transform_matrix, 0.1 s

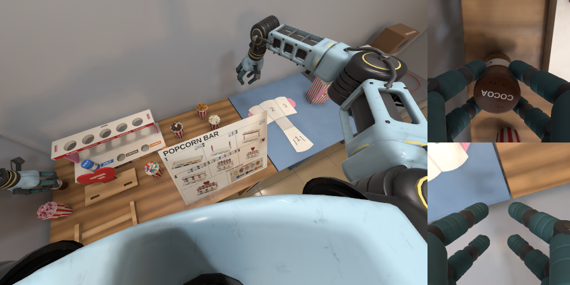R 648 -289 240, 26 -1 -97, 11 99 2, 17, tips 19 -17 131, 19 17 131, -19 17 131, -19 -17 131. L 403 637 64, 14 3 -99, 21 -98 0, 20, tips 19 17 130, 19 -19 131, -19 -19 130, -19 16 131. Base. Head -13 62. Camera 117 -13 685, 46 -11 -88, -22 -97 0
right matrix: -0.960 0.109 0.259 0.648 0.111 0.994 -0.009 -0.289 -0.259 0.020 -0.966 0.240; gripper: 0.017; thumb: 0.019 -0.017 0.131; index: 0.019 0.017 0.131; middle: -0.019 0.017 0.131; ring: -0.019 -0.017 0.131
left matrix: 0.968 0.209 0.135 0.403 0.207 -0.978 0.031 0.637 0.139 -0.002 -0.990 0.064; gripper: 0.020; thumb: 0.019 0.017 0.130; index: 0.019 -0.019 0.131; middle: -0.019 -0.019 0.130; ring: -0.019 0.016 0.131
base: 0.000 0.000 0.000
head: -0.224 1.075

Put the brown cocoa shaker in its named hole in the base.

right matrix: -0.960 0.109 0.260 0.648 0.111 0.994 -0.009 -0.289 -0.259 0.020 -0.966 0.240; gripper: 0.018; thumb: 0.019 -0.017 0.132
left matrix: 0.968 0.210 0.136 0.405 0.207 -0.978 0.031 0.633 0.139 -0.002 -0.990 0.091; gripper: 0.004; thumb: 0.018 0.009 0.128; index: 0.019 -0.005 0.126; middle: -0.019 -0.006 0.126; ring: -0.019 0.004 0.126
